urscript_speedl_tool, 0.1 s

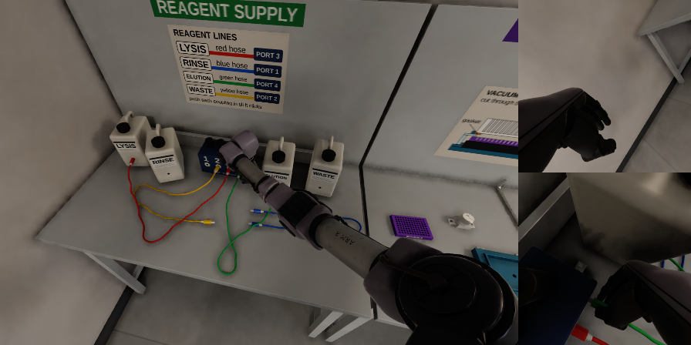R -76 727 642, -58 76 30, 75 64 -18, 8, tips 15 35 124, 21 59 126, 5 59 125, -12 43 56, -28 40 50. L -465 589 -240, -17 97 -20, 88 6 -47, 23, tips 15 -28 125, 22 -66 125, 5 -66 126, -11 -40 66, -27 -38 59. Base. Head -60 48. Camera 1639, 0 74 67, 100 0 0

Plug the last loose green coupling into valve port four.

speedl(in_tool([0.007, 0.000, -0.003, 0.00, 0.00, 0.00]), a=5) # right
rq_move(255) # right
set_thumb([0.000, 0.000, 0.000]) # right
set_index([0.000, 0.000, 0.000]) # right
set_middle([0.000, 0.000, 0.000]) # right
set_ring([0.000, 0.000, 0.000]) # right
set_little([0.000, 0.000, 0.000]) # right
speedl(in_tool([0.000, 0.000, 0.000, 0.00, 0.00, 0.00]), a=5) # left
rq_move(192) # left
set_thumb([0.000, 0.000, 0.000]) # left
set_index([0.000, 0.000, 0.000]) # left
set_middle([0.000, 0.000, 0.000]) # left
set_ring([0.000, 0.000, 0.000]) # left
set_little([0.000, 0.000, 0.000]) # left
set_base([0.000, 0.000, 0.00])
set_head([0.00, 0.00])
